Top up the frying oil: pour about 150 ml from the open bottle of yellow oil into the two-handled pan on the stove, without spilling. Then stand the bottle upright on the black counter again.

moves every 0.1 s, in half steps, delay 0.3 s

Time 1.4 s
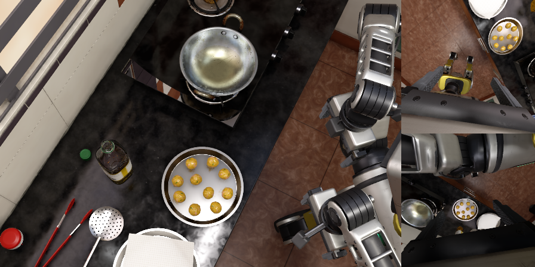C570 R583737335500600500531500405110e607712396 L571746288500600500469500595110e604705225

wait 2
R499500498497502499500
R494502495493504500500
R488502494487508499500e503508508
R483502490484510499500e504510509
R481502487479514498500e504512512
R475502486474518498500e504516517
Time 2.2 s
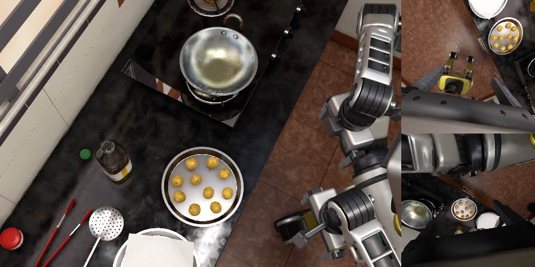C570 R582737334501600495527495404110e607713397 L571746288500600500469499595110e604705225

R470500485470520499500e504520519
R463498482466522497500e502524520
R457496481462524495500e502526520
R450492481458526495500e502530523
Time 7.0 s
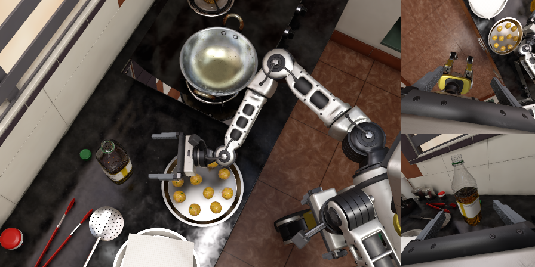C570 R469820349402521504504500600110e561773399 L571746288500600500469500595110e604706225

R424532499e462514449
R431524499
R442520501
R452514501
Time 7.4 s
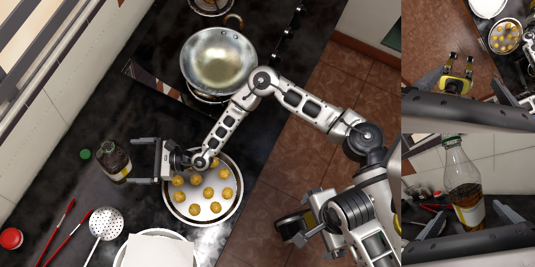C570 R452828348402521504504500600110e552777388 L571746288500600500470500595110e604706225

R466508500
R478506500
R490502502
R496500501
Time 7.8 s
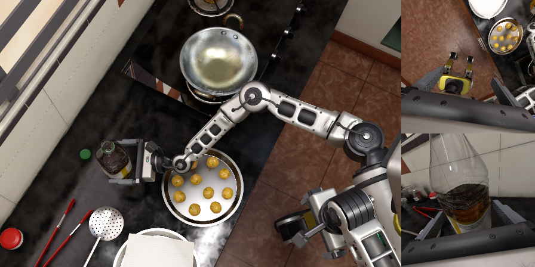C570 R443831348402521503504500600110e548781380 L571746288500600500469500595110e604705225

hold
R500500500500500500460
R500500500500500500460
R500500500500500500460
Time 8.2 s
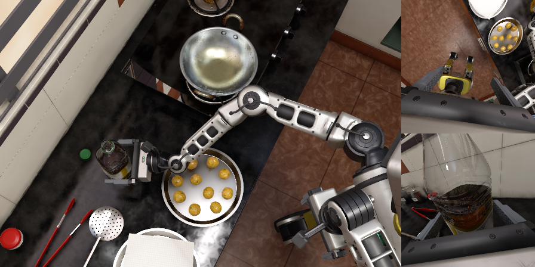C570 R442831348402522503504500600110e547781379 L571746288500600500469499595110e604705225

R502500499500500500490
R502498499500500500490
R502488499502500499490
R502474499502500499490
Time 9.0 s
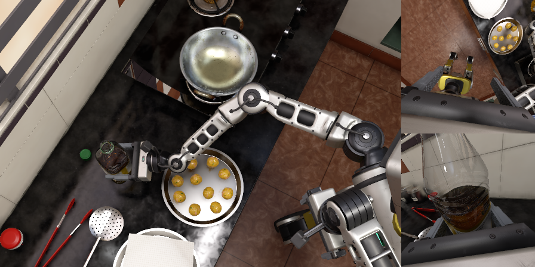C570 R443825348403523504504499600082e548778381 L571746288500600500469500595110e604705225

R504478499
R503490501498500501500
hold
hold
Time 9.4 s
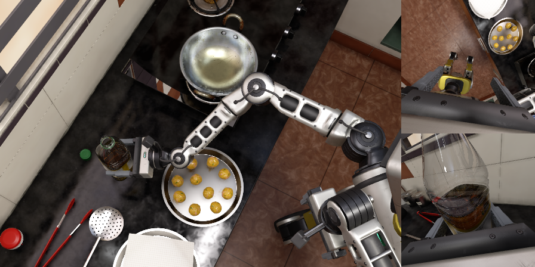C570 R444819349403522504504500600082e549774385 L571746288500600500469500595110e604705225

hold
hold
hold
R502494499
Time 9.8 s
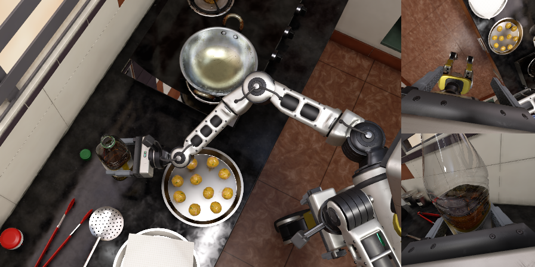C570 R444819349403522503504500600082e549774385 L571746288500600500469500595110e604705225

hold
hold
hold
R502488503496504501500
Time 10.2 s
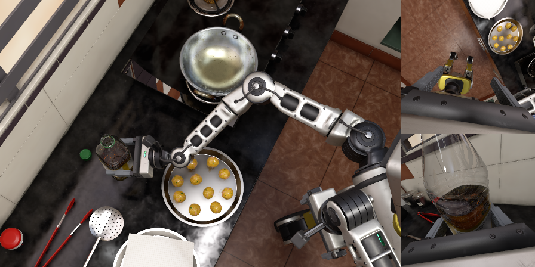C570 R444819348403522503504500600082e549774385 L571746288500600500469500595110e604705225

R504480509493512500500
R509470516487518499500
R510464522482524498500
R511462529480528499500e499482503
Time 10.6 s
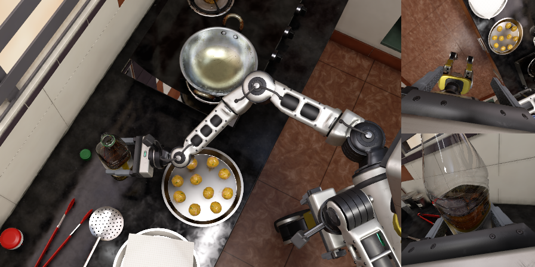C570 R444817350403523507508503600082e549773385 L571746288500600500469500595110e604705225

R513462532481528501500e499480503
R516464537480528502500
R519464541480528502500
R521466544481528504500
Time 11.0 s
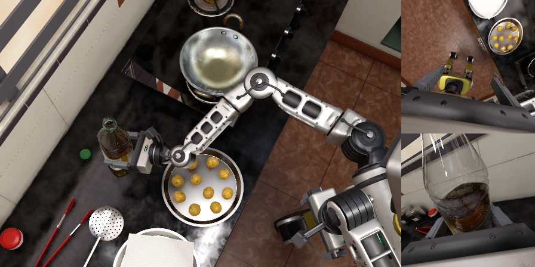C570 R447810356406526523528517595082e550770387 L571746288500600500469500595110e604705225

R522468546482530505500
R523470550480530506500
R523470550481528508500
R523472554481528508500
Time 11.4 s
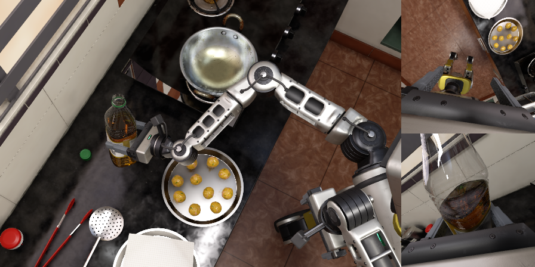C570 R452803367414529541549533580082e552768390 L571746288500600500469500595110e604705225

R525476553481528508500
R526476555482530510500
R526480555484530511500
R526480555483528514500
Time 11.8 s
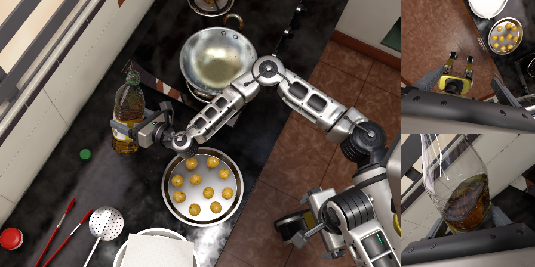C570 R457798379423532555563547562082e555767393 L571746288500600500469500595110e604705225

R527484557483528514500
R526486555483528514500
R526488555485528513500
R527488552486526515500
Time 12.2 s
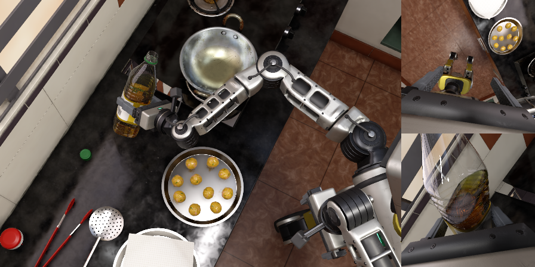C570 R463795392433533567569560540082e557767396 L571746288500600500469500595110e604705225

R527490552487526519500
R524492549485526520500
R523494547487526519500
R522496543488524521500
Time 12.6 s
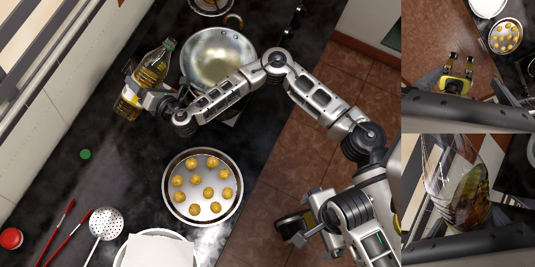C570 R468793404444533576567572518082e560767399 L571746288500600500469500595110e604705225

R523496540487524524500
R520496535488522525500
R517498532489520527500e505494507
R513500525488518528500e509496506
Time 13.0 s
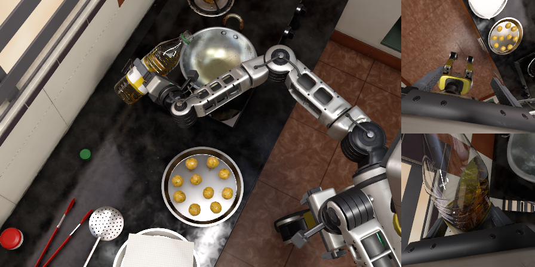C570 R472793413453533581558582500082e562768401 L571746288500600500469500595110e604705225

R511498519489514530500
R507498514491510528500
R505498507491506526500
R503496501493502525500
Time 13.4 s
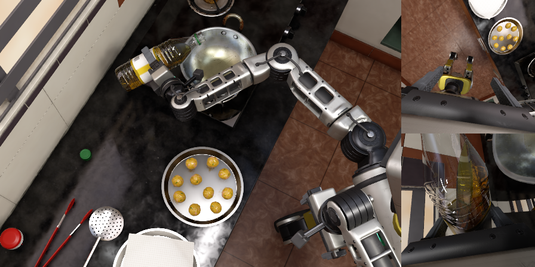C570 R475794419457531585536592485082e564768402 L571746288500600500469500595110e604706225

R501494497495500521500
R499494498494500516500
R499494498496500515500
R502496499498500511500
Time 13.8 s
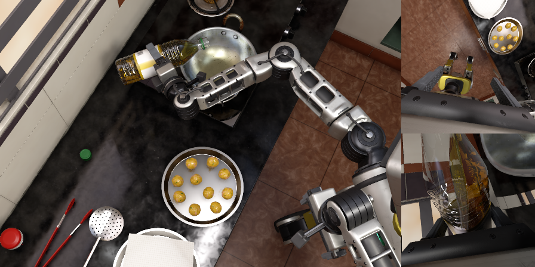C570 R475794420454528584520596479082e566769404 L571746288500600500469500595110e604705225

R502496499499500506500
R502494499499500503500
hold
R502496499
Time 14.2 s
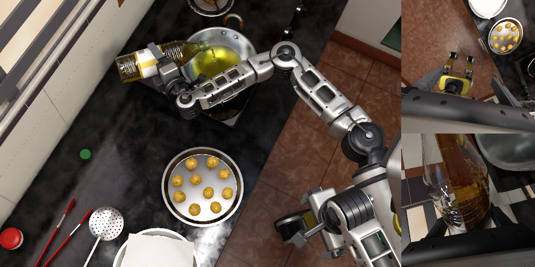C570 R475794420452527584513596477082e566769404 L571746288500600500469500595110e604705225

hold
hold
hold
hold
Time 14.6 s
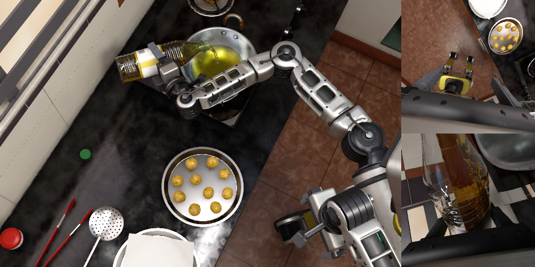C570 R475794420452527584513596477082e567769404 L571746288500600500469500595110e604705225

hold
hold
hold
hold
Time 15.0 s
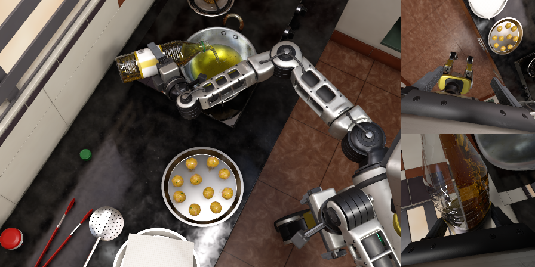C570 R475794420452527584513596477082e567769404 L571746288500600500469500595110e604705225

hold
hold
hold
hold
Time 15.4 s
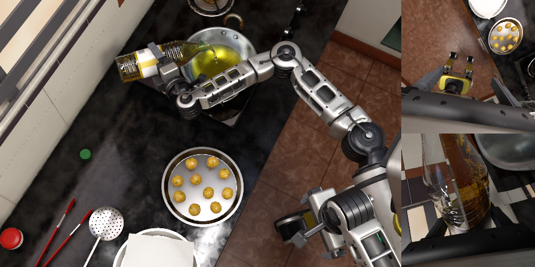C570 R475794420452527584513596477082e567769404 L571746288500600500469500595110e604705225

hold
hold
hold
hold
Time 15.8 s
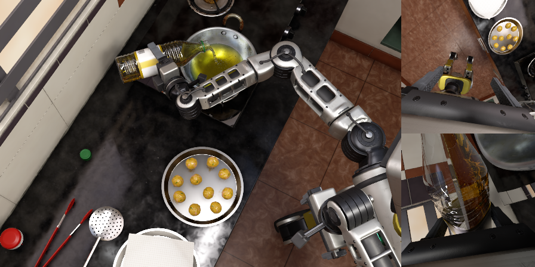C570 R475794420452527584513596477082e567769404 L571746288500600500469500595110e604706225

hold
hold
hold
hold
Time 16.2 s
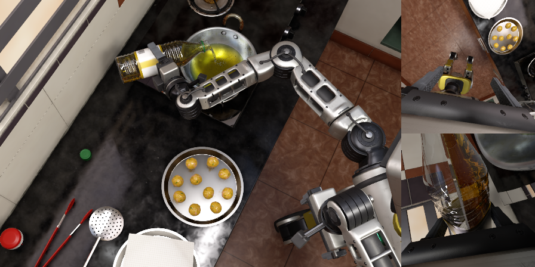C570 R475794420452527584513596477082e567769404 L571746288500600500469500595110e604706225

hold
hold
hold
hold
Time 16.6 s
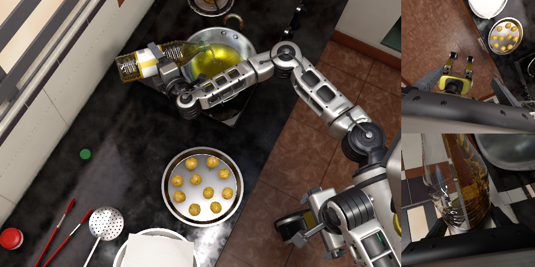C570 R475794420452527584513596477082e567769404 L571746288500600500469500595110e604705225

hold
hold
hold
hold
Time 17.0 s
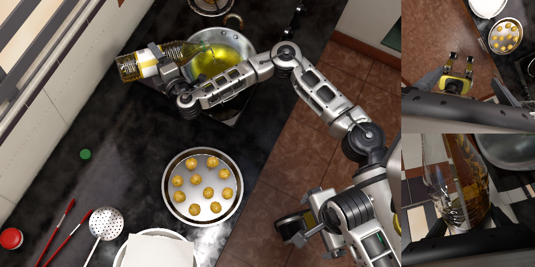C570 R475794420452527584513596477082e567769404 L571746288500600500469500595110e604705225

hold
hold
hold
hold
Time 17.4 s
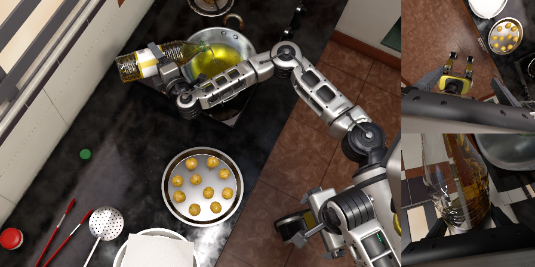C570 R475794420452527584513596477082e567769404 L571746288500600500469500595110e604706225

hold
R502496499503500493500
R502496499505500487500
R501498497507500478500
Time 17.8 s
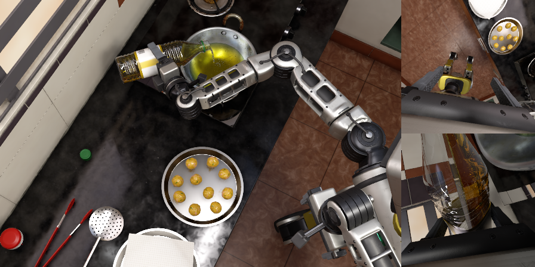C570 R475794420452527584514596477082e567769404 L571746288500600500469500595110e604705225

R502498496511498470500
R499494491513494469500
R494492485511490470500
R491490477512486472500
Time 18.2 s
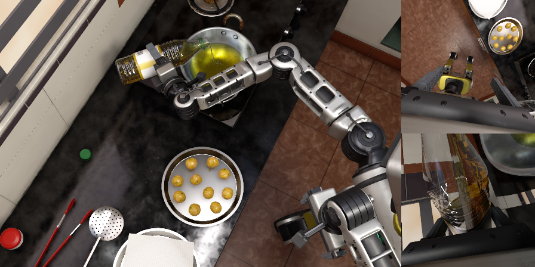C570 R475794420457530585533593484082e565769403 L571746288500600500469500595110e604705225

R488488472512484475500
R483488465510480476500
R481490459511478478500
R481492455513476481500e491490494
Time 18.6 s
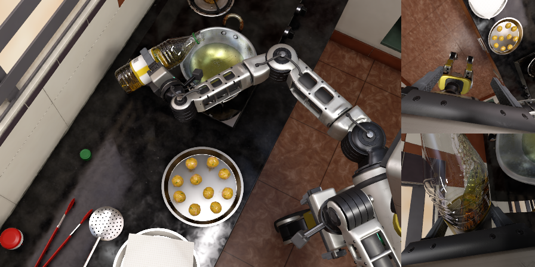C570 R473793415455532583552585495082e563768401 L571746288500600500469500595110e604706225

R477494453513474481500
R476496451513474481500
R476500448513474484500
R474502445514472485500
